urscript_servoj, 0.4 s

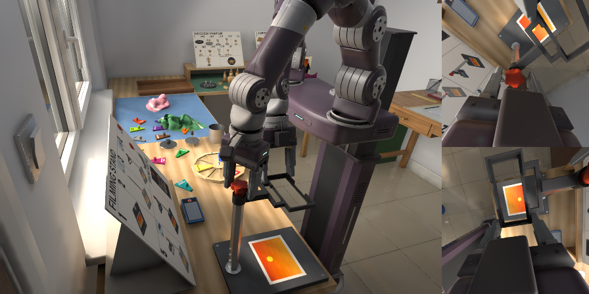R joints -56 39 16 86 28 25 -59, 314 259 267, 0 34 -94, 100 1 0, 68. L joints 19 26 19 97 1 37 -165, 442 322 292, 1 0 -100, -58 82 -1, 54. Torso joints 797. Base. Camera 657 814 688, -28 -83 -48, -95 30 4
servoj([-0.9693, 0.6829, 0.2777, 1.4991, 0.4860, 0.4341, -1.0259]) # right
rq_move(71) # right
servoj([0.3373, 0.4617, 0.3253, 1.6951, 0.0108, 0.6497, -2.8742]) # left
rq_move(108) # left
set_torso([0.797])
set_base([0.000, 0.000, 0.0000])

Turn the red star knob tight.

servoj([-0.9691, 0.6823, 0.2785, 1.4993, 0.4888, 0.4330, -1.0290]) # right
rq_move(99) # right
servoj([0.3372, 0.4602, 0.3270, 1.6961, 0.0100, 0.6459, -2.7509]) # left
set_base([0.000, 0.000, -0.0001])
